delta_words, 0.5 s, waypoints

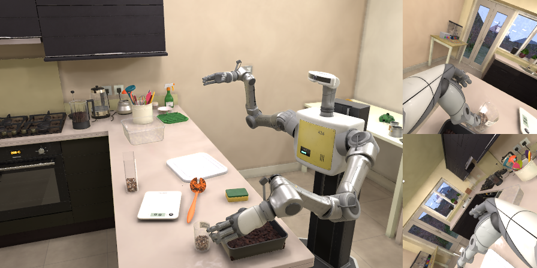R 65 355 1935, -47 7 -88, -87 10 48, 104, tips 9 -10 133, 25 112 135, 7 113 135, -11 113 131. L 53 645 910, -67 55 50, 60 0 80, 81, tips 11 -2 133, 25 -100 136, 6 -99 135, -11 -100 131. Base. Camera 791, -1 34 94, 100 2 0

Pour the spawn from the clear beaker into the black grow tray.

R near 1 L left 36 down 51 away 43 tipaway 0 close 1t500500500i500500500m500500500r500500500 B500500500
